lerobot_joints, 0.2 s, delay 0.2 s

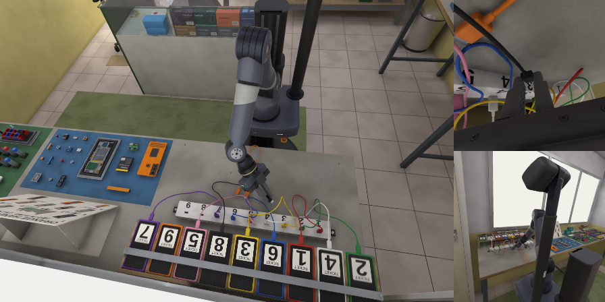R joints 12 36 102 67 43 58, 535 40 37, 41 55 -73, -83 55 -5, 15. Torso joints 463. Base. Camera 890 9 908, -52 -14 -84, -14 99 -8
{"j1.pos": 12.2, "j2.pos": 36.1, "j3.pos": 102.3, "j4.pos": 66.8, "j5.pos": 42.9, "j6.pos": 58.2, "grip.pos": 13, "t1.pos": 463.2, "forward.pos": 0.0, "left.pos": 0.0, "turn_left.pos": 0.0}

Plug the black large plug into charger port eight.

{"j1.pos": 14.8, "j2.pos": 21.3, "j3.pos": 100.8, "j4.pos": 44.6, "j5.pos": 49.8, "j6.pos": 60.4, "grip.pos": 0, "t1.pos": 463.2, "forward.pos": 0.1, "left.pos": 0.0, "turn_left.pos": 0.0}
